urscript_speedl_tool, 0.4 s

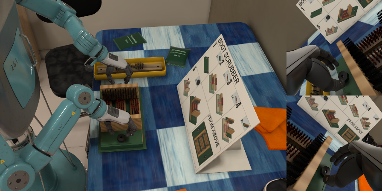R -95 847 630, 0 100 0, 100 0 -3, 38, tips 16 20 124, 23 74 126, 7 74 125. L -113 847 888, 0 100 0, -98 0 -18, 38, tips 15 -20 125, 24 -73 126, 6 -73 125. Base. Camera 1677, -1 73 69, 100 2 0

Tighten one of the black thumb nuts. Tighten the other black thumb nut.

speedl(in_tool([0.000, 0.003, 0.007, 0.00, 0.00, -0.31]), a=5) # right
rq_move(152) # right
set_thumb([0.000, 0.000, 0.000]) # right
set_index([0.000, 0.000, 0.000]) # right
set_middle([0.000, 0.000, 0.000]) # right
speedl(in_tool([0.000, 0.000, 0.000, 0.00, 0.00, 0.00]), a=5) # left
rq_move(155) # left
set_thumb([0.000, 0.000, 0.000]) # left
set_index([0.000, 0.000, 0.000]) # left
set_middle([0.000, 0.000, 0.000]) # left
set_base([0.000, 0.000, 0.000])
